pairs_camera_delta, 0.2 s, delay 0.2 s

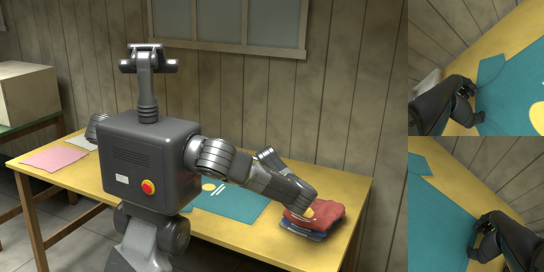R 290 220 1678, 2 92 39, 50 -35 79, 44, tips 15 17 124, 21 76 126, 4 77 125, -13 77 121, -27 79 109. L -30 146 1852, 1 92 39, -49 35 -80, 44, tips 14 -17 124, 21 -77 125, 4 -77 125, -13 -76 121, -28 -79 110. Base. Camera 905, -2 -92 -39

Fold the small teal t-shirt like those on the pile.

R: position x=+0 y=+20 z=+8 rotation rx=+0.3 ry=+1.0 rz=+0.5 grip=+1 thumb thumb_x=+0 thumb_y=-1 thumb_z=+0 index index_x=+0 index_y=+0 index_z=+0 little little_x=+0 little_y=+0 little_z=+0 | L: position x=+0 y=+23 z=+16 rotation rx=+0.6 ry=+1.2 rz=+0.2 grip=+1 thumb thumb_x=+0 thumb_y=+0 thumb_z=+0 index index_x=+0 index_y=+0 index_z=+0 middle middle_x=+0 middle_y=+0 middle_z=+0 little little_x=+0 little_y=+0 little_z=+0 | base forward=+0 left=+0 turn_left=+0.0
